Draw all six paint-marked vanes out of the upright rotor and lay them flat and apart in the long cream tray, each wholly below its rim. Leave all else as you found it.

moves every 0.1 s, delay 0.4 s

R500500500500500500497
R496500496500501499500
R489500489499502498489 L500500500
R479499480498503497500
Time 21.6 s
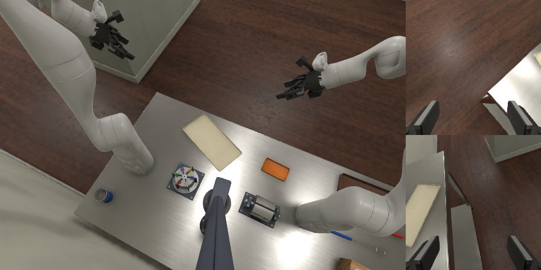C565 R574661371437574523557524579085e618537308 L429645407553582522541498409085e425529343

R472499472497505495492
R466499466496506493500
R464500464496506493493
R466500466497506494500
R470499470497505494500
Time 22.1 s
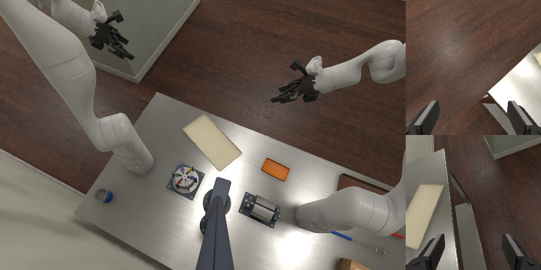C565 R566661363441578523562524575066e611533301 L429645408553582522541498409085e425529343

R474499473497504494492
R478499477498504496500e481494479
R482500482498503497500e483496483
R484500486499502497500e487497487
R484500485498502497500e489498487
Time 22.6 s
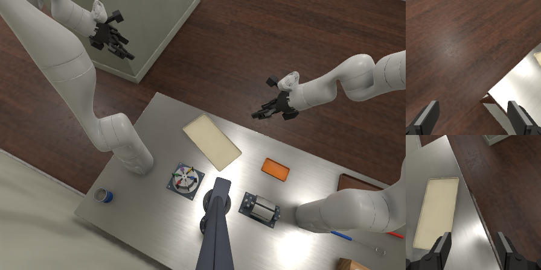C565 R548661345453585523572521566051e598526286 L429645407553582522541498409085e425529344

R486500485498503497492e490498488
R487500487499502497500e491498489
R488501487499502498500e492499491
R488500488499502498500e492499491
R488500488498502497500
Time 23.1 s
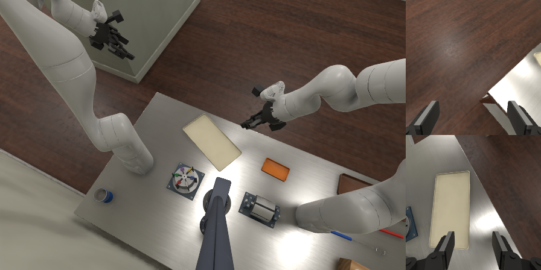C565 R539661336460588523577519561043e591525278 L429645408553582522541498409085e425529343

R487500489499502498500
R487500488499502498492
R488500487499502498500
R488500489499502498500e490500491
R488500488498502497500e488500491
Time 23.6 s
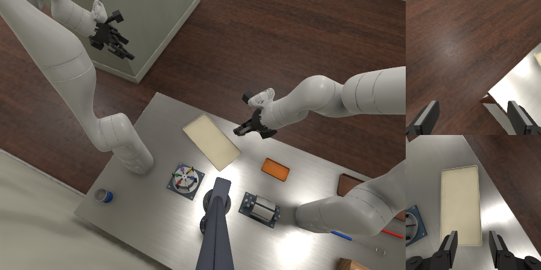C565 R532661329464591522580517558043e587524273 L429645408553582522541498409085e425529343

R488500488498502497500e489501492
R487501487499502498500e489501492
R487501487499502498492e489501492
R485501485499503497500e486501490
R483501483498503496500e483502487
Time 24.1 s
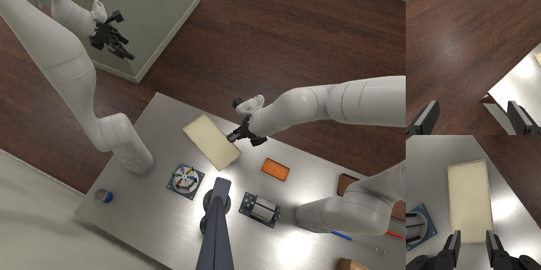C565 R525661322469593521583515554035e582524269 L429645408553582522541498409085e425529344

R481501481498503496500e481503486
R480501480498503497493e481504486
R476501477497504496500
R473502473497504495500
R470502470497505495500
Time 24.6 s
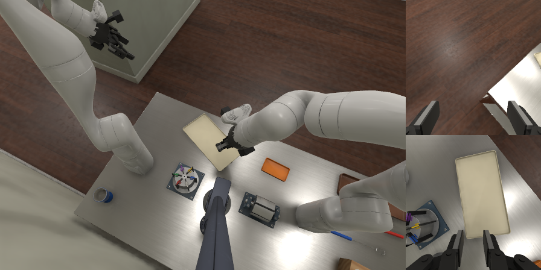C565 R517661314476595520586512549027e574525263 L429646408553582522541498409085e425529344

R466503466496506494500
R464504465496506494500
R466505466496505494500
R472506471496504495500
R480507479497503496500
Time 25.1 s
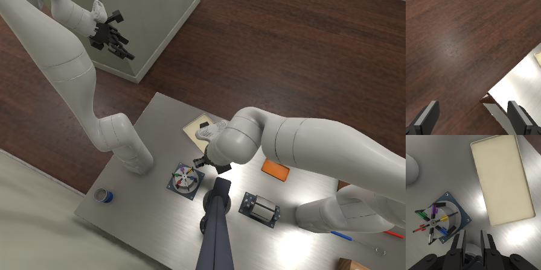C565 R501662298486598516591506540020e559530253 L429646408553582522541498409085e425529344

R488507489498502498500e484510491
R495503496499501499500e493505495
hold
hold
hold
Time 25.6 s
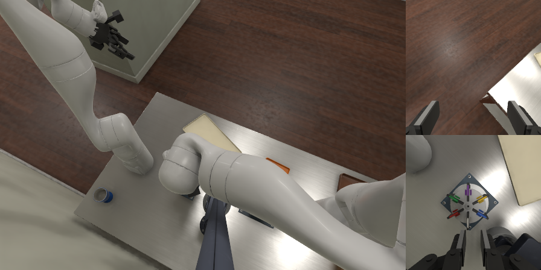C565 R488665284496599512594500533020e545537245 L429645408553582522541498409085e425529343

hold
R498508501
R496517501
R497522501e486507505
R498521501500500501500e490505510
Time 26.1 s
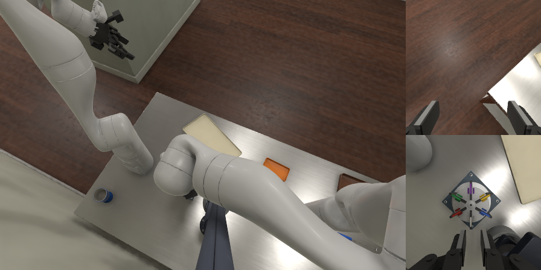C565 R487665284496599512594500533020e545537245 L429645408553582522541498409085e425529343

R500519501e492504512
R500514500e494502512
R499507500
hold
hold
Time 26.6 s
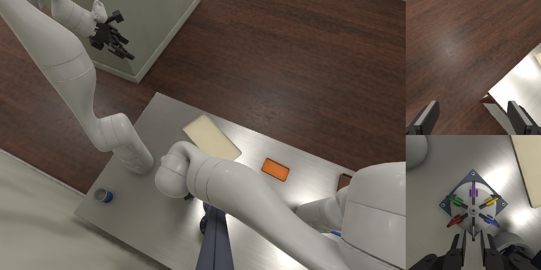C565 R486676285496599512595500533020e538541248 L429645408553582522541498409085e425529343

R500499500500500500480
hold
R500500500
hold
hold
hold
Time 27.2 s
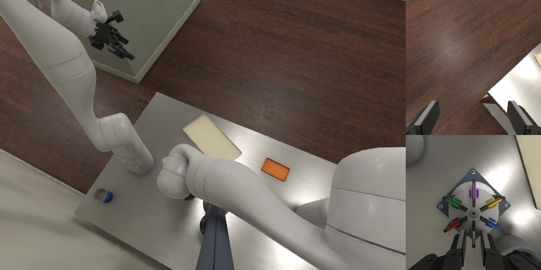C565 R486678285496599512595500533020e537541250 L429645408553582522541498409085e425529343

R500499500
R500495500
R500489500
R499481500
R499474500
R500468500
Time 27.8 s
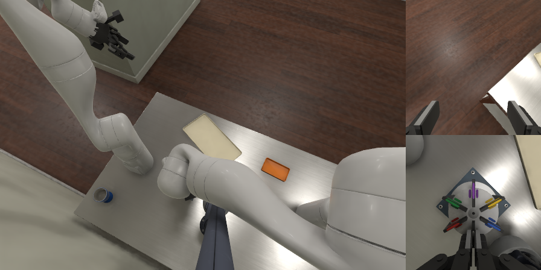C565 R486677285496599512595500533003e538541250 L429645408553582522541498409085e425529344

R500467501500501500500
R501473510501506504500
R502483519502510507500
R503493525502513509500
R502500527503514510500
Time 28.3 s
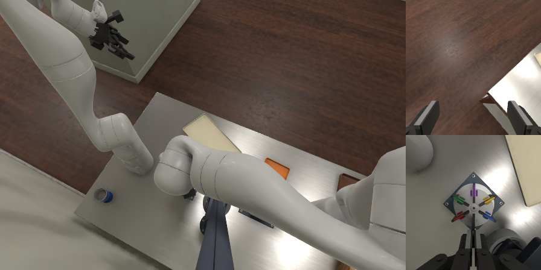C565 R486664285495599512595501533003e547535250 L429645408553582522541498409085e425529344

R503505528503514510500
R503506528503514510500
R503508528503515510500
R503509526504515510500
R503510526504514510500
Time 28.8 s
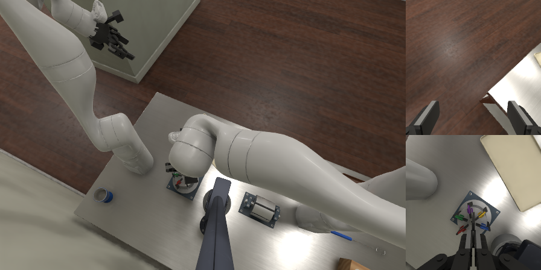C565 R487658296484597517598514512003e554532252 L429645407553582522541498409085e425529344

R503510526503514511500
R503511526503515511500
R503512526503515510500
R503513526503514510500
R503513525503514510500
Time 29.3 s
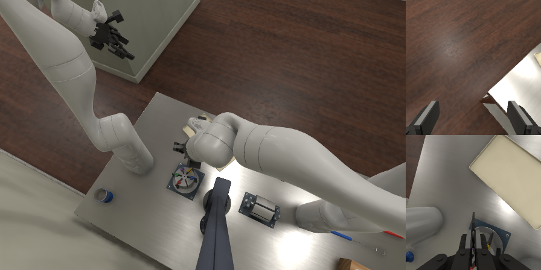C565 R488663312472591529593533486003e552533254 L429645408553582522541498409085e425529344

R504513525503515510500
R503513525503514511500
R503515524503514511500
R503515523503514510500
R503516522503514509500
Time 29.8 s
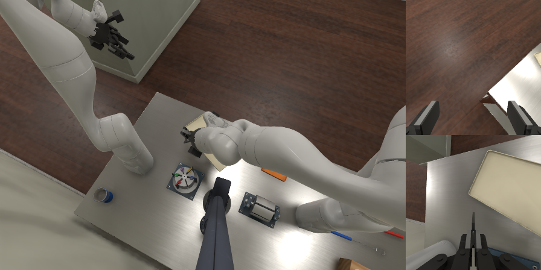C565 R490670326465583543577551463003e544537261 L429645408553582522541498409085e425529343

R503515520503513509500
R502513513503510507500
R501510507502506505500
R500506503
hold
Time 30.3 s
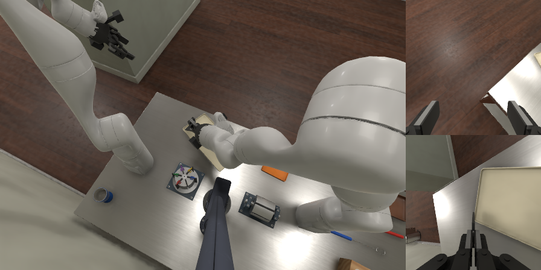C565 R491678340464574558553567448003e532545273 L429645408553582522541498409085e425529343

R500500500
hold
R500500500
R500504499500501500500
R501509499
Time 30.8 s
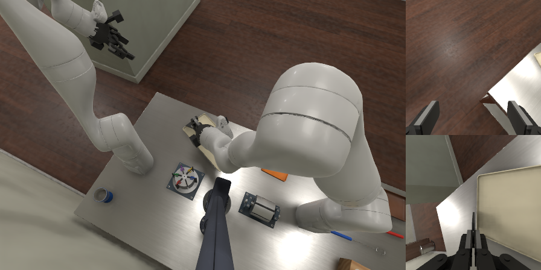C565 R492681343464570562545571446003e528549276 L429645408553582522541498409085e425529343

R501510498
R501509499500500500514
hold
R500501500
R500500500
R500501500
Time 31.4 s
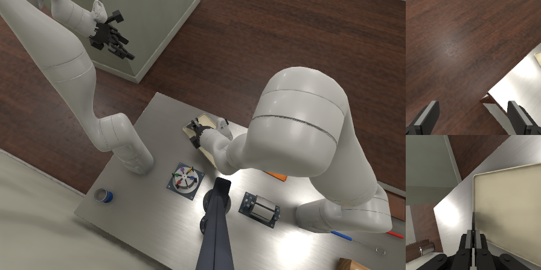C565 R492685342465570562545571445003e525552277 L429645408553582522541498409085e425529343

R503507498
R505512495
R505516494
R503514496
R505509496
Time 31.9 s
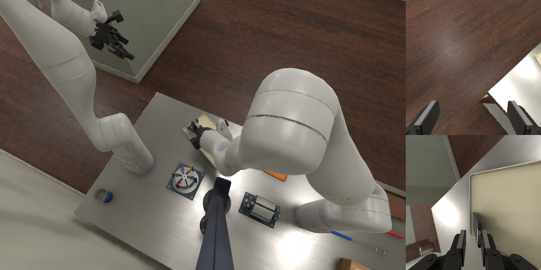C565 R492686342465570562545571445020e524553278 L429645408553582522541498409085e425529343

R504500495
R504491494
R503484495
R503483497
R503486497
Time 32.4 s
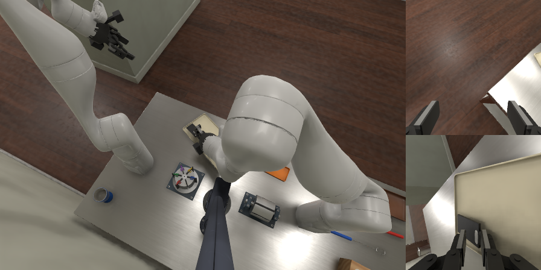C565 R495693339465570562545571445020e519558280 L429645408553582522541498409085e425529343

R501491498
hold
hold
hold
R499497499500497498500
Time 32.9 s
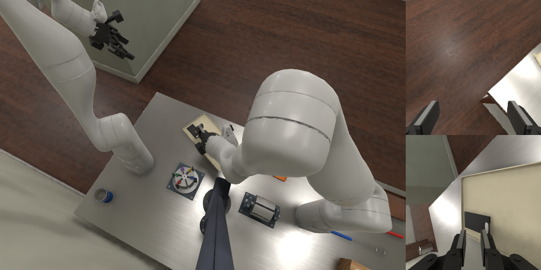C565 R497685337465570562545571445020e526551276 L429645408553582522541498409085e425529344

R498494496499494496500
R496491492498491493500
R494490489498488491500
R491489486499486490500
R493490485499486489500
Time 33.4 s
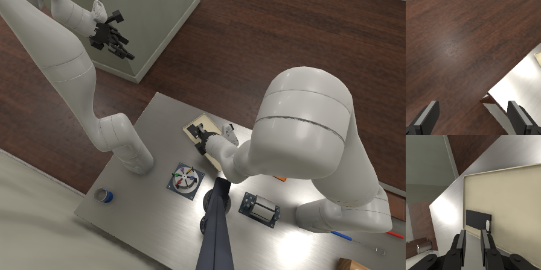C565 R496684336464572560549569447020e528549275 L429645408553582522541498409085e425529343

R492491484498485489500
R492492485498485488500
R491492484498486489500
R491492484498486489500
R492493485498486489500
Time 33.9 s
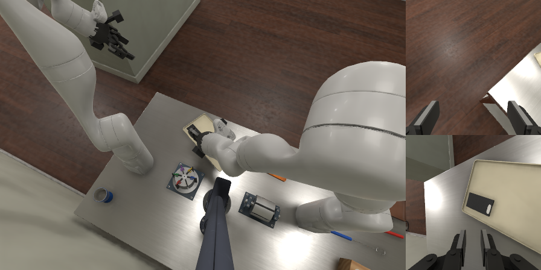C565 R492678328465580549574556462020e538541267 L429645408553582522541498409085e425529344

R492493484498486489500
R492494484498485489500
R491494484498485489500
R492495484499486489500e499501495
R491495483499486489500
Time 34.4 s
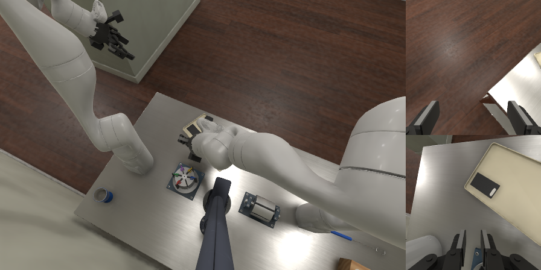C565 R488674320470588537590539482020e541539259 L429645408553582522541498409085e425529344

R491496484498486489500
R491497483498486489500
R492499484498486489500
R492501485498487490500
R495503491499491493500
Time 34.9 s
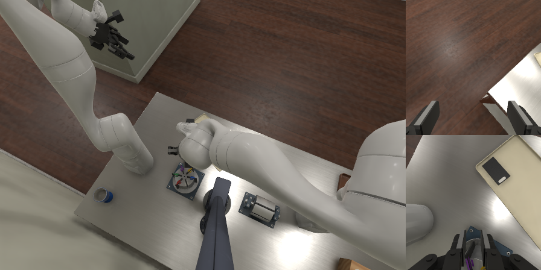C565 R483671310481595527598516511020e541539254 L429645408553582522541498409085e425529343

R497505494499493495500
hold
hold
hold
R500500499
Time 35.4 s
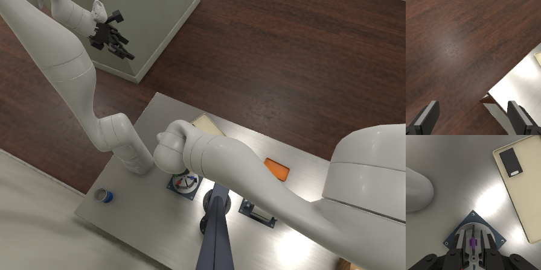C565 R480671303492597522595501532020e536542254 L429645408553582522541498409085e425529343

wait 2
R500507500
R499515501
R500518501500500499500
R500515501
R500509501
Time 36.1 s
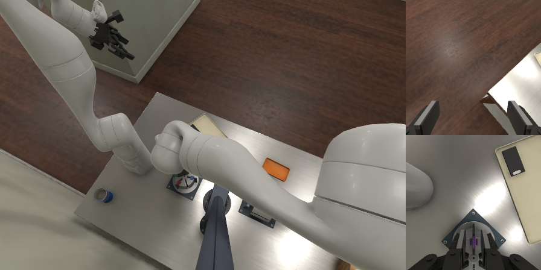C565 R480672303492597521595501532020e535542255 L429645408553582522541498409085e425529343

hold
hold
R500499499500500500480
hold
hold
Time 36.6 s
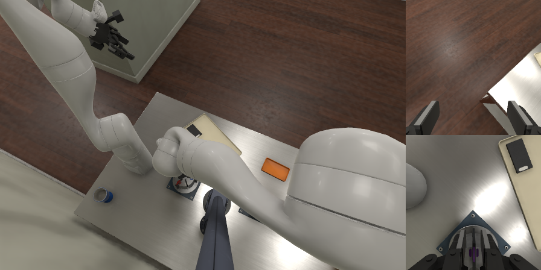C565 R480679304493597521595500532020e531545256 L429645408553582522541498409085e425529343

hold
R499500500
hold
R499499500
R499495500
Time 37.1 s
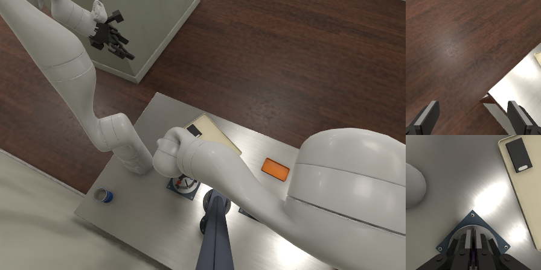C565 R480679303493597521595500532003e531545255 L429645408553582522541498409085e425529343

R499489500
R499481500
R499473500
R499467500
R500467501500499500500
R503476507503494499500
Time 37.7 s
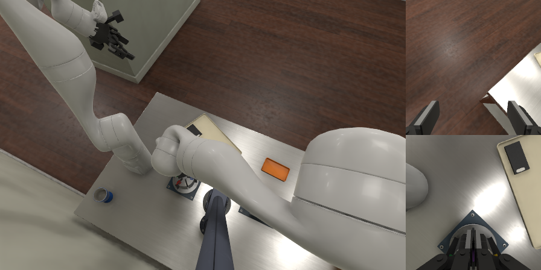C565 R480675304493597521595500532003e534543255 L429645408553582522541498409085e425529343

R506488513505489498500
R508497516507486498500
R508500517508484498500
R508504515508484497500
R507504515508484498500e503498497
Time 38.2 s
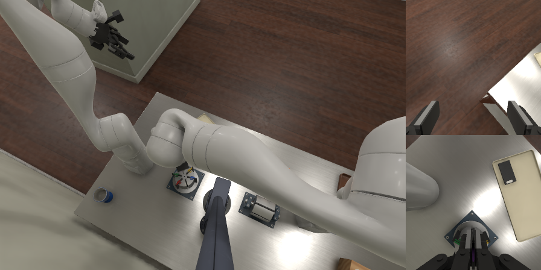C565 R481661306492597524591497541003e543537255 L429645408553582522541498409085e425529344

R507505515508483498500
R507505516509484498500
R508505516509484498500
R508506514508483498500
R507506515508484498500
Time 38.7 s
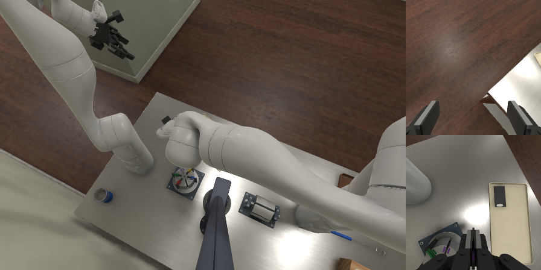C565 R485662315486593535574486566003e545536255 L429645408553582522541498409085e425529344

R507506515508484498500
R507507515508484498500
R507507516508484498500
R507507515508484498500
R507507515508484498500
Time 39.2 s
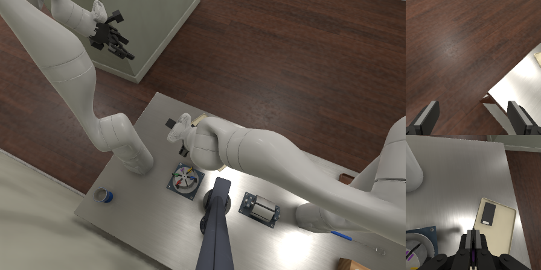C565 R489665324478587544549471582003e546536256 L429645408553582522541498409085e425529344

R507507514508483498500
R507508513508483498500
R507508513508484498500
R506508514508484498500
R506508514508484498500
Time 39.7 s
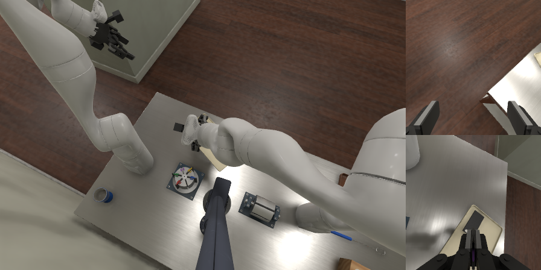C565 R492669333466581548519456588003e540539257 L429645408553582522541498409085e425529344

R507509514507484498500
R506509514507484498500
R506509514508483498500
R506510514508483498500
R507510514508484498500
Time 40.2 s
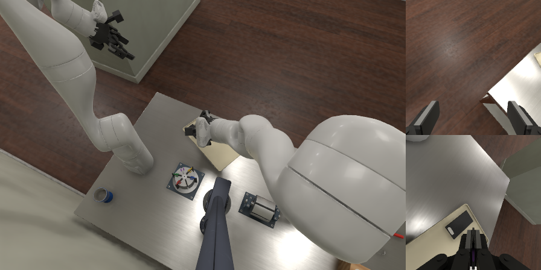C565 R496674340454575548490443581003e528547260 L429645408553582522541498409085e425529343

R505511512507484499500
R504511510507485499500
R503509507505489499500e488521523
R502507504503493499500
R501504502502496500500
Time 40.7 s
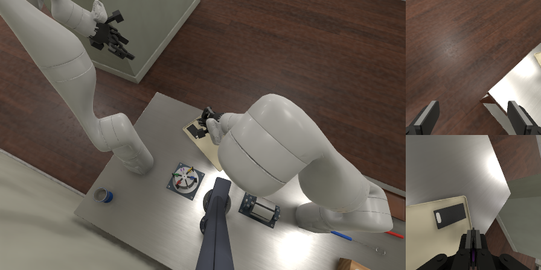C565 R499679347443571542463432564003e517559276 L429645408553582522541498409085e425529343

R500501501
hold
hold
R499504500
R499509499
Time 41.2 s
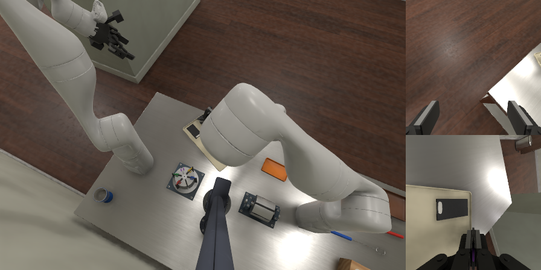C565 R500682349439569539455429555003e514566284 L429645408553582522541498409085e425529343

R499511499
R499508500500500500514
R500505500
hold
hold
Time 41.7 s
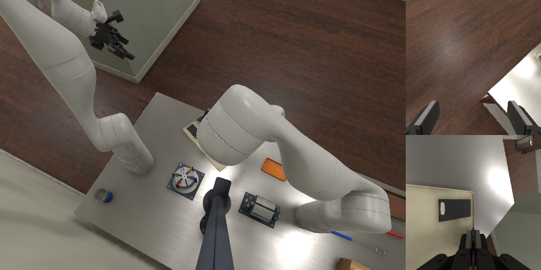C565 R500686349439569539455429555003e512570285 L429645408553582522541498409085e425529343

R501501500
R504505497
R507510495
R508513495e490519506
R508512496
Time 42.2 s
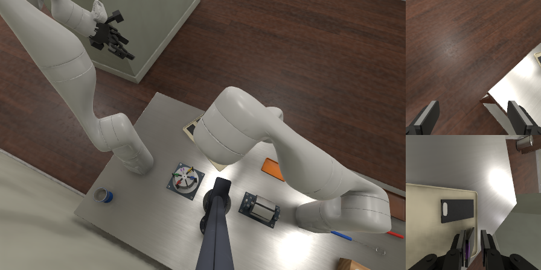C565 R500687349439569539455429555020e511571286 L429645408553582522541498409085e425529343

R506507496
R505500495
R504492494
R504484496
R503483496
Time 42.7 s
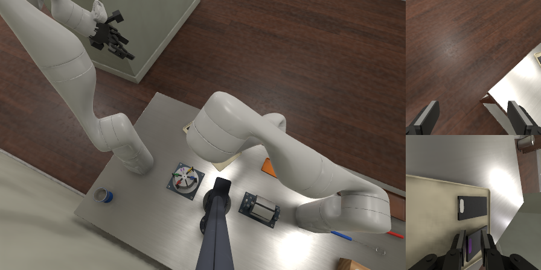C565 R504692347439569539455429555020e507579289 L429645408553582522541498409085e425529343

R502486496
R501492498
R501497500
hold
hold
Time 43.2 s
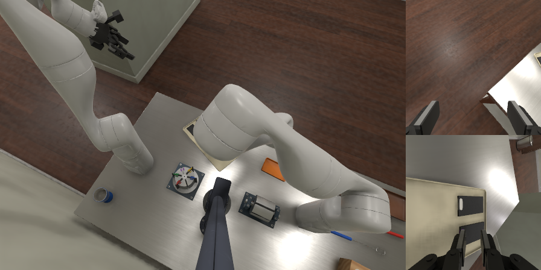C565 R505686344439569539455429555020e511572287 L429645408553582522541498409085e425529343

R499496496498502500500
R498491490494505501500e510480482
R496488482491508501500
R495488475488510501500
R493488470486511502500
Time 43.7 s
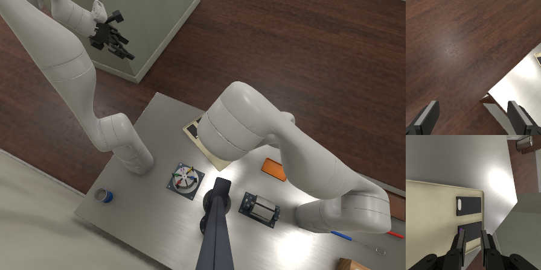C565 R506684343439569539456430556020e513567285 L429645407553582522541498409085e425529343

R493488470486512502500
R493489468486511502500e533468473
R494490468486511502500e534472477
R493491468486511501500e536474482
R492491468486511502500
